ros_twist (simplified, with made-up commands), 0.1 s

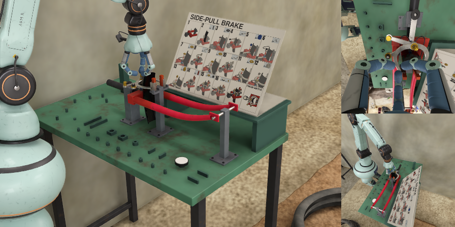R 327 -216 221, 2 1 -100, 75 -66 1, 15, tips 0 -16 133, 13 8 133, -13 8 133. Base. Camera -977 -1106 826, 78 46 -43, 50 -87 -3

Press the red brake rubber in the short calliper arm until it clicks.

twist: {linear: {x: 0.025, y: -0.132, z: 0.017}, angular: {x: 0.00, y: 0.01, z: 1.22}}
gripper: {position: 0.015}
thumb: {thumb_x: 0.000, thumb_y: 0.000, thumb_z: 0.000}
index: {index_x: 0.000, index_y: 0.000, index_z: 0.000}
middle: {middle_x: 0.000, middle_y: 0.000, middle_z: 0.000}
cmd_vel: {linear: {x: 0.000, y: 0.000}, angular: {z: 0.00}}
